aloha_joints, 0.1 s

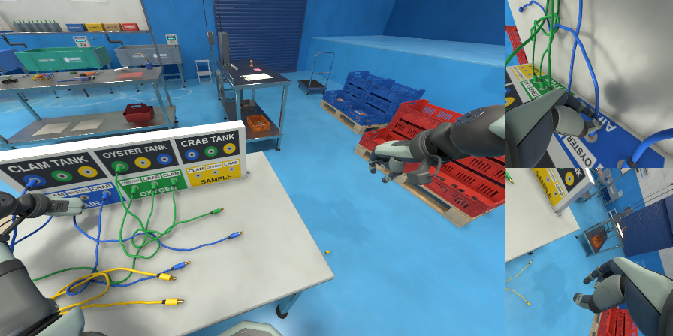R joints 152 54 64 108 75 -15 -64, 476 -270 1078, 8 -19 -98, 91 42 -1, 11, tips 13 22 104, 13 56 105, 5 36 62, -8 34 55. L joints 139 44 -62 74 -60 -20 -117, 407 654 875, 47 55 -69, -37 83 41, 0, tips 14 -31 105, 16 -45 106, 6 -38 53, -8 -36 47. Torso joints 628. Base. Head 7 41. Camera 137 11 1369, 74 9 -66, 12 -99 0
[2.428, 0.773, -1.087, 1.290, -1.048, -0.342, -2.037, 0.00, 0.014, -0.031, 0.105, 0.016, -0.045, 0.106, 0.006, -0.038, 0.053, -0.008, -0.036, 0.047, 2.654, 0.942, 1.117, 1.887, 1.308, -0.261, -1.115, 0.14, 0.013, 0.022, 0.104, 0.013, 0.056, 0.105, 0.005, 0.036, 0.062, -0.008, 0.034, 0.055, 0.628, 0.000, 0.000, 0.000, 0.116, 0.723]

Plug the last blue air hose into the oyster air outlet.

[2.425, 0.773, -1.078, 1.294, -1.049, -0.319, -2.053, 0.00, 0.014, -0.045, 0.100, 0.016, -0.031, 0.101, 0.006, -0.037, 0.053, -0.008, -0.036, 0.047, 2.653, 0.942, 1.116, 1.886, 1.307, -0.261, -1.116, 0.14, 0.013, 0.022, 0.104, 0.013, 0.057, 0.105, 0.005, 0.037, 0.063, -0.008, 0.034, 0.055, 0.628, 0.000, 0.000, 0.000, 0.116, 0.723]
